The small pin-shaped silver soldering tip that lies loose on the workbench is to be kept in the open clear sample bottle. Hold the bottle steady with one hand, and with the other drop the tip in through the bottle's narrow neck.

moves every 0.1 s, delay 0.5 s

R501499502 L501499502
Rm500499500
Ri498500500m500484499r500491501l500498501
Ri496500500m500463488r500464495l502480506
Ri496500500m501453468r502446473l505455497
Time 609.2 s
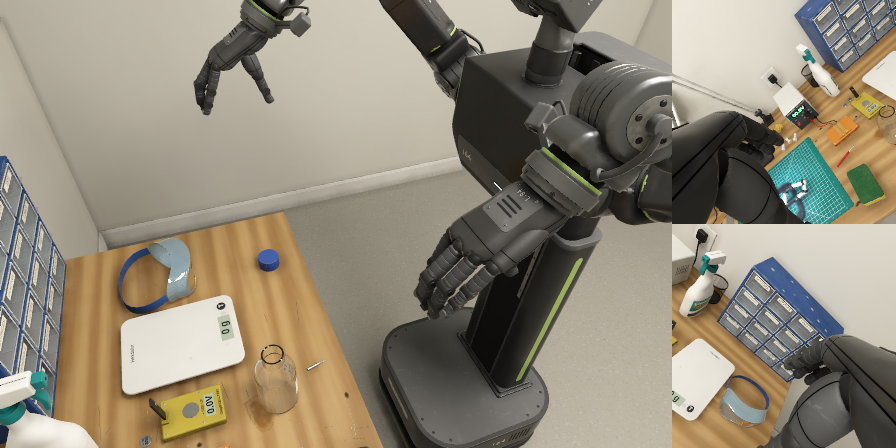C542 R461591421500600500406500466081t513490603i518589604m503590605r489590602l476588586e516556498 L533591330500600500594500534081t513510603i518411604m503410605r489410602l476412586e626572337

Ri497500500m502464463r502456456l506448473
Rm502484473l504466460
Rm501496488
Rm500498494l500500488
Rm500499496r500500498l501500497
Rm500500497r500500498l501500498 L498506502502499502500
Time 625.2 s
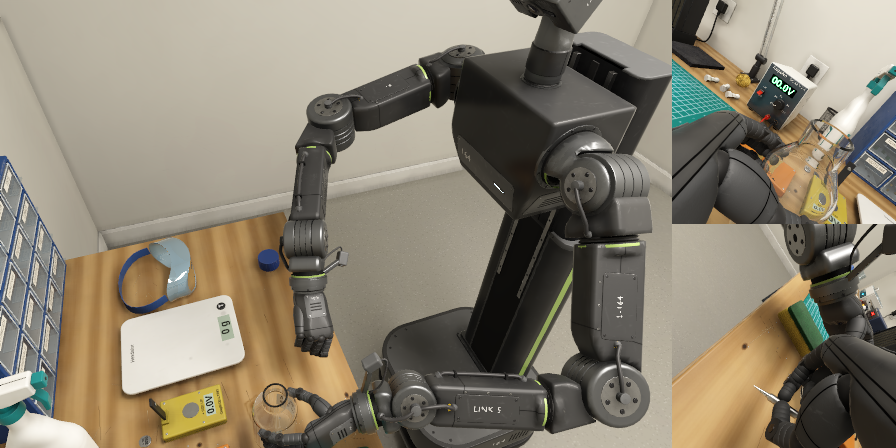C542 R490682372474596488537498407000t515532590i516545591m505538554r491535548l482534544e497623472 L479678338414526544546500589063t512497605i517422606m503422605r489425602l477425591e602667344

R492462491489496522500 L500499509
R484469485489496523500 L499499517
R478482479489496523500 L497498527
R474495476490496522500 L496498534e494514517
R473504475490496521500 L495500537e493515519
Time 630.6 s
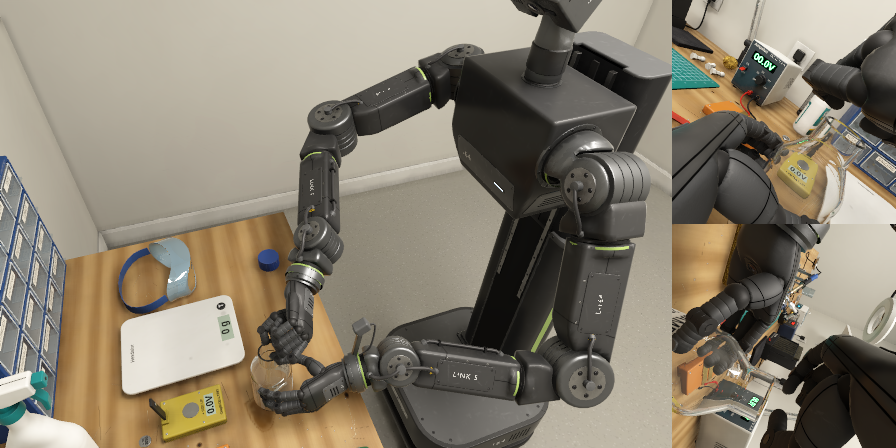C542 R472663357422539452553500415014t514521590i514559592m505536562r492534555l482533550e499631470 L476683357414526544546500589063t514497604i518422605m505422605r491424602l477427591e599677358

R517484532 Lt499511499i500495500m499491500r499491500l500489495
R518488535e492495531 Li500494499r499493500l499489495
R518490535 L502499500r499494500
R518491533 L510496496
R516492531 L521493491
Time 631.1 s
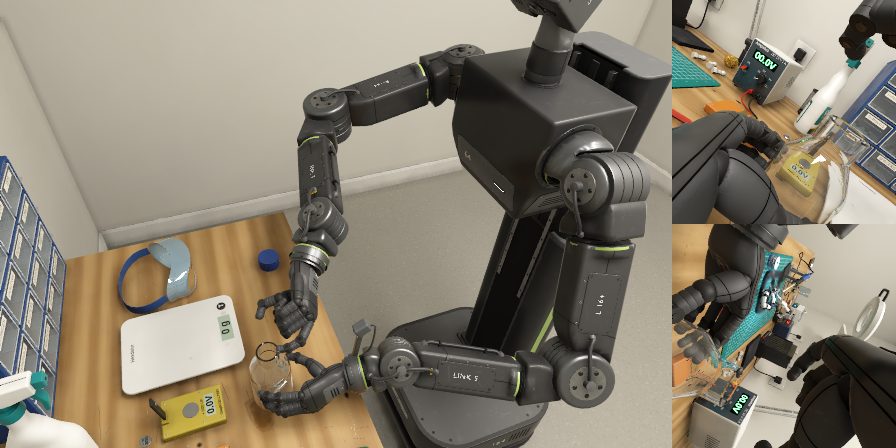C542 R476654363422539452553500415041t513503598i513576599m505536562r492534555l482533550e496626476 L476683357414526544546500589077t513505605i518414605m504416606r491417603l477421590e599677357

R514493527 L534489485
R513495523 L544485482
R509496516 L553482483
R505498509 L557479486
L554480492e552476486
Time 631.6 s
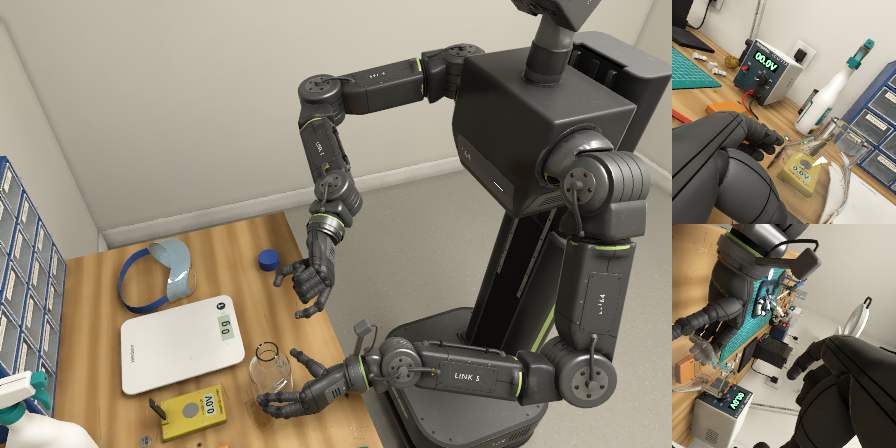C542 R482650376422539451553500415041t513503598i513576599m505536562r492534555l482533550e493625489 L480682356414526544545500589081t513511603i518411604m504411606r490410603l477412586e602676356

L546482496
L531487499
hold
hold
hold
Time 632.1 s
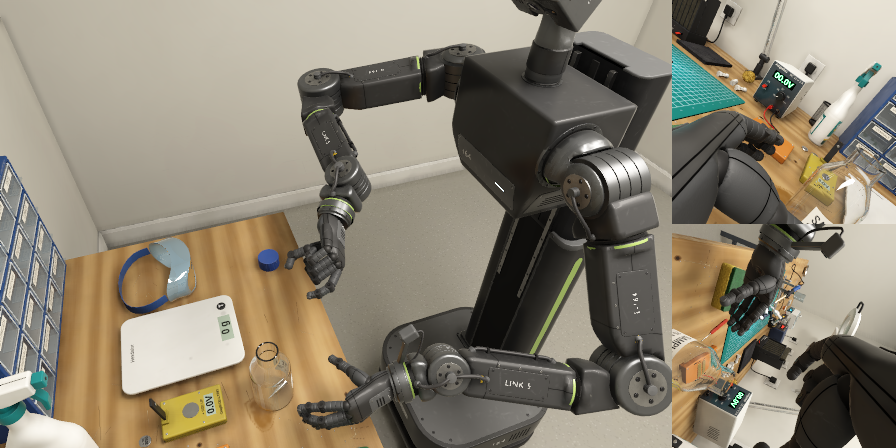C542 R485649381422539451553500415041t513503598i513576599m505536562r492534555l482533550e492625494 L498676350414526544545500589081t513511603i518410604m504411606r490410603l477412586e621669350

hold
hold
hold
hold
L501499500
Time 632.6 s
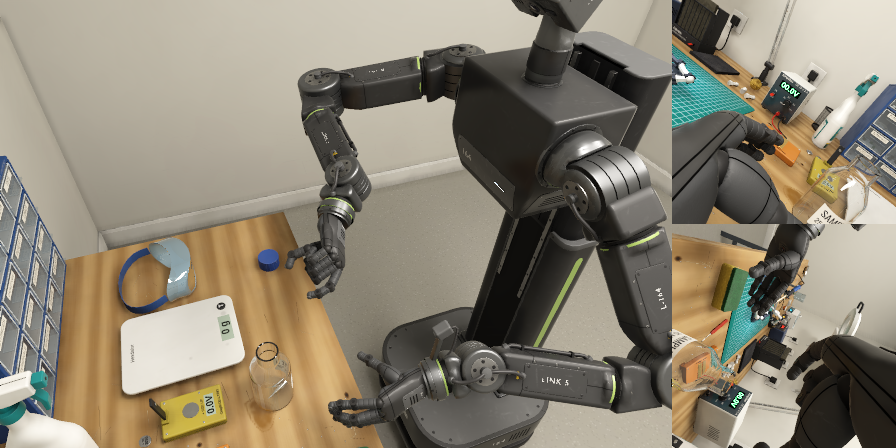C542 R485649381422539452553500415041t513503598i513576599m505536562r492534555l482533550e492625494 L506673349414526544546500589081t513511603i518410604m504411606r490410603l477412586e629665348

hold
hold
hold
hold
hold
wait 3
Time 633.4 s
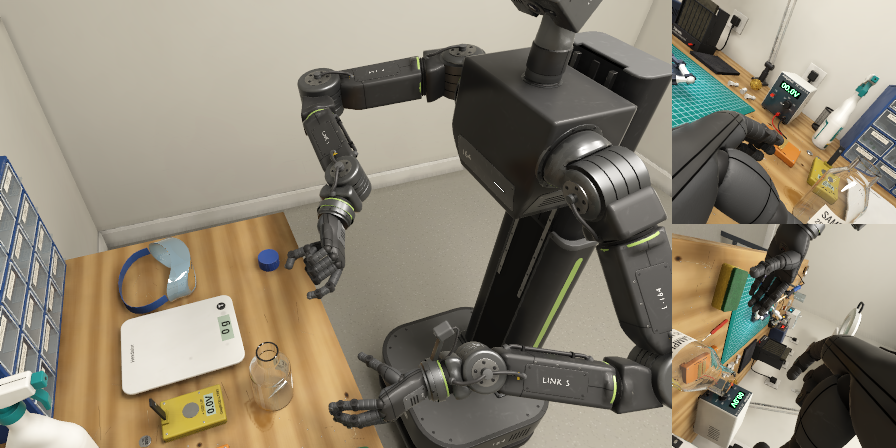C542 R485649381422539452553500415041t513503598i513576599m505536562r492534555l482533550e492625494 L506673349414526544546500589081t513511603i518410604m504411606r490410603l477412586e629665348

hold
hold
hold
hold
hold
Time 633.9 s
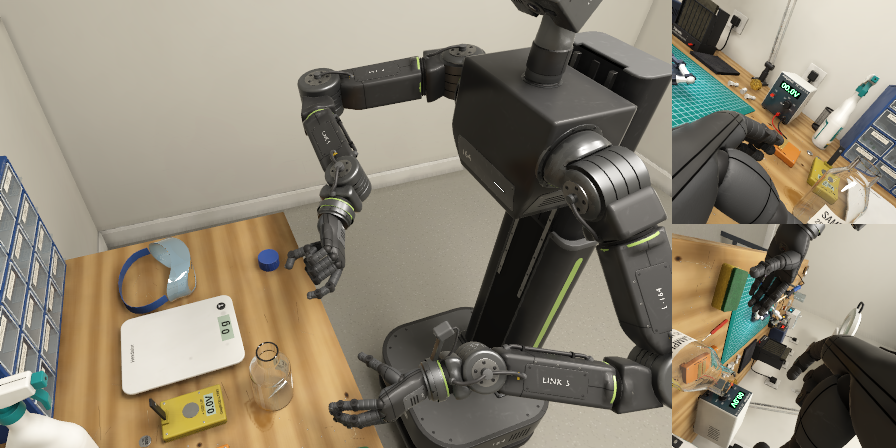C542 R485649381422539452553500415041t513503598i513576599m505536562r492534555l482533550e492625494 L506673349414526544546500589081t513511603i518410604m504411606r490410603l477412586e629665348

done
